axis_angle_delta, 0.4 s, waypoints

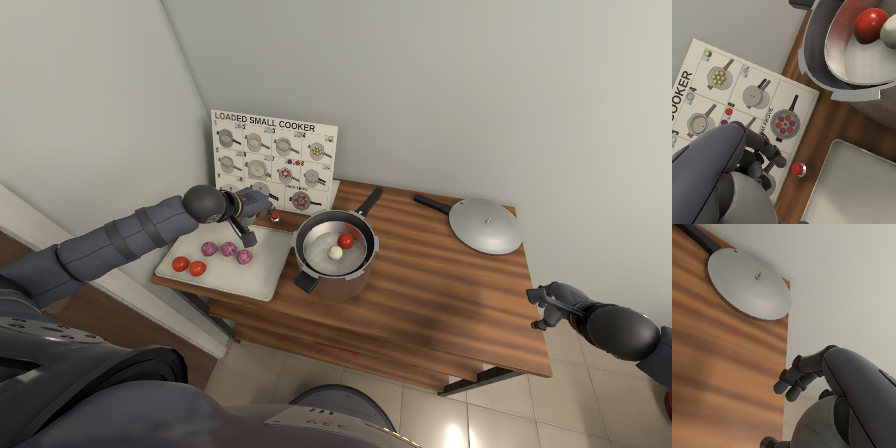R 438 -361 132, -1 0 -100, 96 -27 -1, 42, tips 14 18 124, 24 75 126, 7 76 125, -10 40 66, -21 39 59. L 491 338 158, 13 26 -96, -90 44 0, 38, tips 15 -10 124, 15 -83 126, 7 -43 74, -10 -40 66, -21 -40 59. Base. Camera 122 20 726, 58 16 -80, 26 -96 0

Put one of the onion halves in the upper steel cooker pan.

right position: 0.0 0.0 0.0; gripper: 4.2; thumb: 0.0 0.0 0.0; index: 0.0 0.0 0.0; middle: 0.0 -0.1 0.0; ring: 0.0 0.0 0.0; little: 0.0 0.0 0.0
left position: -1.5 7.3 -2.2; rotation: 0.08 -0.03 1.00 25.1; gripper: 3.8; index: 0.0 0.0 0.0; middle: 0.0 0.0 0.0; ring: 0.0 0.0 0.0; little: 0.0 0.0 0.0
base: 0.0 0.0 0.0
